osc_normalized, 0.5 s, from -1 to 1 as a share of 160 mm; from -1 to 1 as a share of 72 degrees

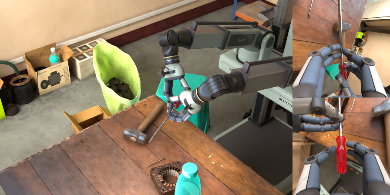R 680 -12 156, 21 57 -79, 30 -81 -50, 24, tips 0 -20 145, 12 20 146, -12 22 146. L 747 22 153, 26 -60 -76, 25 -72 65, 3, tips 0 11 144, 12 -10 145, -12 -7 146. Camera 1508 864 1112, -48 -63 -62, -79 61 0

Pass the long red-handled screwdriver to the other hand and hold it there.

[-0.041, -0.121, 0.128, -0.008, 0.000, -0.003, -0.18, 0.000, -0.157, 0.001, 0.000, 0.159, 0.002, 0.000, 0.142, 0.001, 0.000, 0.000, 0.000, 0.000, 0.000, 0.000, 1.00, 0.000, 0.000, 0.000, 0.000, 0.009, -0.005, 0.000, 0.000, 0.000]
